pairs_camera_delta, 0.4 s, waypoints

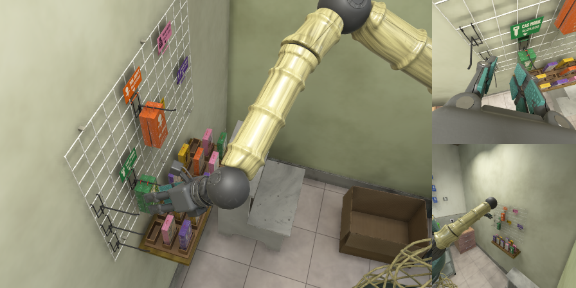R -134 132 981, -69 19 70, 64 -31 71, 38. Base. Camera 1301, 0 -63 -78

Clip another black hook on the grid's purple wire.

position x=-9 y=+17 z=-51 rotation rx=+23.6 ry=-17.7 rz=-5.4 | base forward=+1 left=+0 turn_left=+0.0
